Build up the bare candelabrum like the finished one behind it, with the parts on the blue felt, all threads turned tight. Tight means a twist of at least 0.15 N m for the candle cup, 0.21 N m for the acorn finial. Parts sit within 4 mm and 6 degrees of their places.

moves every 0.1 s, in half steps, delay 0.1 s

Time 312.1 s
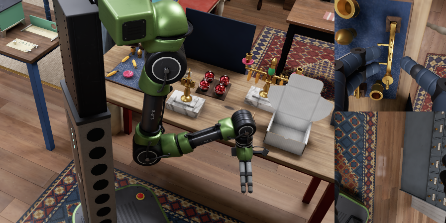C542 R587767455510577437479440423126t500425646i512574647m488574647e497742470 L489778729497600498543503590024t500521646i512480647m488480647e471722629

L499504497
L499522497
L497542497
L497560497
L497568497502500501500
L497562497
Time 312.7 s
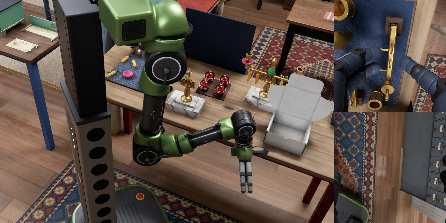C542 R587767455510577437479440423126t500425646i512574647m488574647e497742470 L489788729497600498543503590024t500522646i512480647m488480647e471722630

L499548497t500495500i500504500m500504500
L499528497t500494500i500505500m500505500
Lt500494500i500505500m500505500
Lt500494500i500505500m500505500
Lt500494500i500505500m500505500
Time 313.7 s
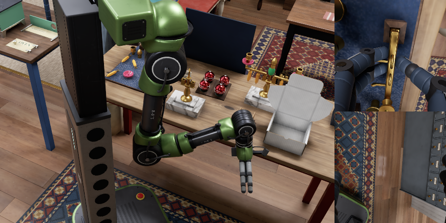C542 R587767455510577437479440423126t500425646i512574647m488574647e497742470 L489794729496600498543503590007t500515646i512490647m488490647e471722630

L500498500t500478489i500514493m500514493
L500482500t500473485i500519490m500519490
L501464498i500519490m500519490
L502448496500502500500i500520490m500520490
L501440492502508501500
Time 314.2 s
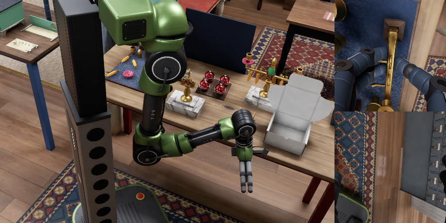C542 R587767455510577437479440423126t500425646i512574647m488574647e497742470 L489789729496600498543503590004t500511645i512490647m488491646e471722629

L510432476509528499500
L521426455520552498500
L538430427536576498500
L550440408550594500500
L558450399559604505500
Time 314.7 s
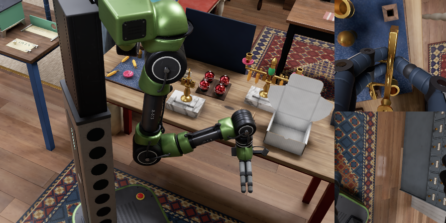C542 R587767455510577437479440423126t500425646i512574647m488574647e497742470 L495775719500598518575488565004t500511645i512490646m488490647e468733613

L560458400563608511500
L562464405561608520500
L563470409558608527500
L562472411554608536500t500476487
L559474412554606542500
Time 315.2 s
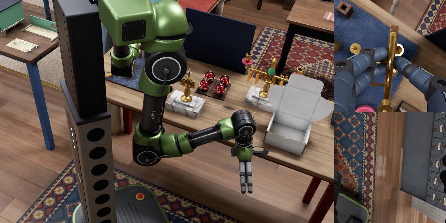C542 R587767455510577437479440423126t500425646i512574647m488574647e497742470 L508766700516583554598492484004t500511645i512490646m488490647e466741590

L558474414556604548500
L558476416557600550500
L558476416557598555500
L556478415558594557500
L553476416558592562500
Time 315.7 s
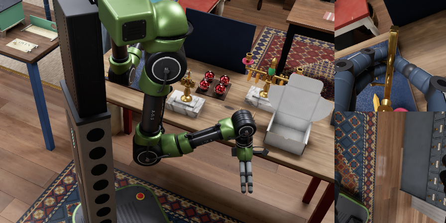C542 R588767455510577437479440423126t500425646i512574647m488574647e497742470 L521760682534565568555545430004t500511645i512490646m488491647e465742579

L552476418559590565500
L551474417561588567500
L551474417560588569500
L549472416560586569500
L549472416559586571500
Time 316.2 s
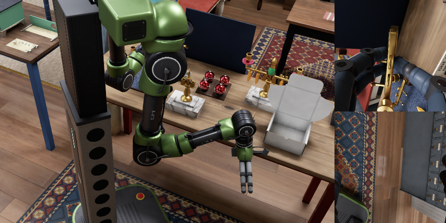C542 R588767455510577437479440423126t500425646i512574647m488574647e497742470 L533754664550555567475583450004t500511645i512490647m488491646e462742571

L547472416559584571500
L546472413559586571500
L544472412557586570500
L544470412557588570500t500477488i500521489m500520489
L542472411553590568500
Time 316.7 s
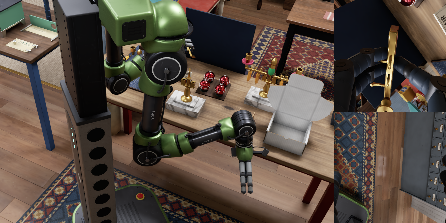C542 R588767455510577437479440423126t500425646i512574647m488574647e497742470 L544747645561558554423561521004t500511645i512490646m488491646e458742569

L538472410551592570500
L537474409541594572500
L534474410533594575500
L531476411521594578500
L529480412512594579500
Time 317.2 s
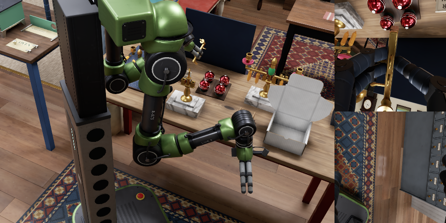C542 R587767455510577437479440423126t500425646i512574647m488574647e497742470 L552742624554578531445505583004t500511645i512491646m488491646e461742571

L525486411502594581500
L521494411496594581500
L514506417490588574500
L508520425488580564500
L501538442488568549500
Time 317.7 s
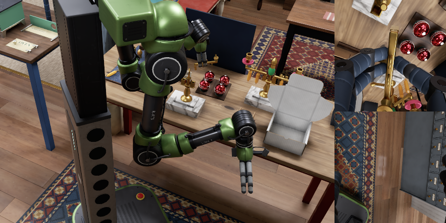C542 R588767455510577437479440423126t500425646i512574647m488574647e497742470 L556742605513599504511494599004t500511645i512491646m488491646e479741574

L497550457490558535500
L495548476494542519500
L497540488496528509500
hold
L498510499
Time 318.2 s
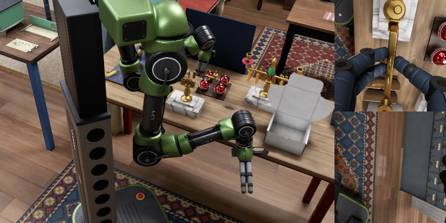C542 R587767455510577437479440423126t500425646i512574647m488574647e497742470 L556751599496600498541503591004t500511645i512491646m488491646e478741574

hold
hold
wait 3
L497502503
hold
hold
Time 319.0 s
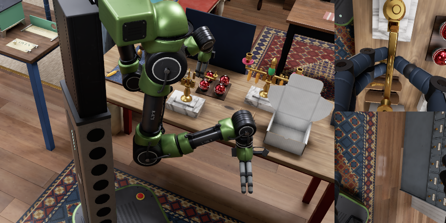C542 R588767455510577437479440423126t500425646i512574647m488574647e497742470 L556751599496600498541503591004t500511645i512491646m488491646e478741574

hold
L496512500494500498500
L496522500488500497500
L496526500488498497500
L498522499
L498518499
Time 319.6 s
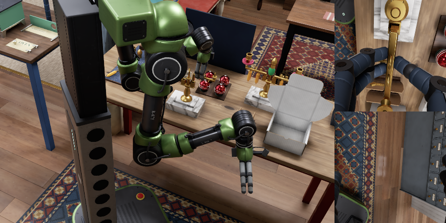C542 R588767455510577437479440423126t500425646i512574647m488574647e497742470 L555754599498600493541508591004t500511645i512491646m488491646e476741574

L498516499
L498512499t500478489i500521488m500521489
hold
hold
hold
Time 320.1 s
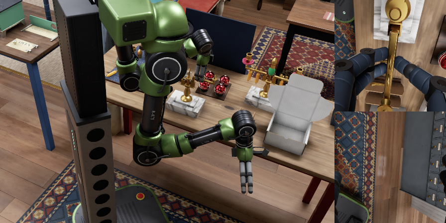C542 R588767455510577437479440423126t500425646i512574647m488574647e497742470 L555757599498600492541508591004t500512645i512491646m488491646e475742574

L496510500
L494520499
L494526499
L496526500
hold
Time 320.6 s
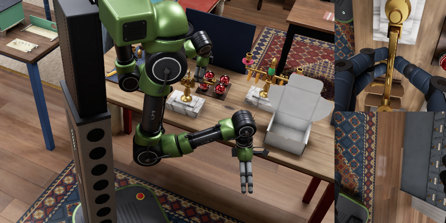C542 R588767455510577437479440423126t500425646i512574647m488574647e497742470 L555760599498600492541508591004t500512645i512491646m488491646e472742574

L496510500
hold
hold
hold
L496502500t500488495i500511495m500511495
Lt500501500i500501500m500501500
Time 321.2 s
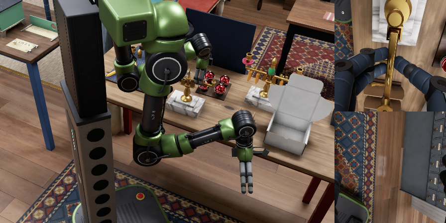C542 R588767455510577437479440423126t500425646i512574647m488574647e497742470 L555762599498600492541508591004t500512645i512490646m488490646e472742573

Lt500501500i500499500m500499500
L497500501500502500500t500502500i500497500m500497500
L497482501t500503500i500496500m500496500
L499460502t500506500i500493500m500492500
L510434507503500497500
L522416516508502492500t500503500m500496500
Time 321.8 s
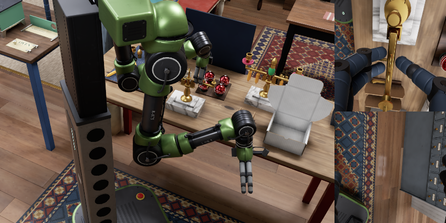C542 R588767455510577437479440423126t500425646i512574647m488574647e497742470 L555758600498600492541508591016t500518645i512485646m488484647e475742574

L530394532512502488500t500509500i500490500m500490500
L526384552513498484500t500517500i500482500m500483500
L505400585513488484500t500521500i500478500m500479500
L477430614512478488500
L450470633510470491500
